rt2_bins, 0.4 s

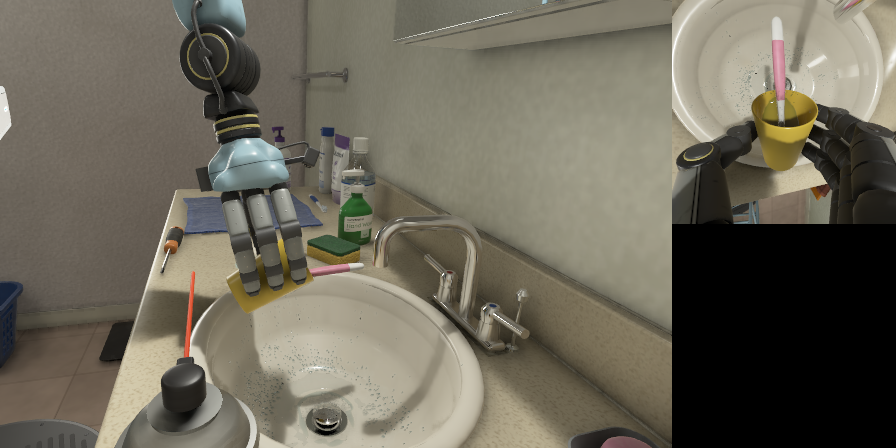R 472 -386 87, 11 -30 -95, -32 -91 26, 61, tips 0 -45 176, 30 41 178, 0 40 178, -30 36 178. Camera 250 -875 323, 53 79 -30, 84 -55 4

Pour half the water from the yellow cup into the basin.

0 128 128 128 128 128 128 177 128 128 128 128 128 128 128 128 128 128 128 128
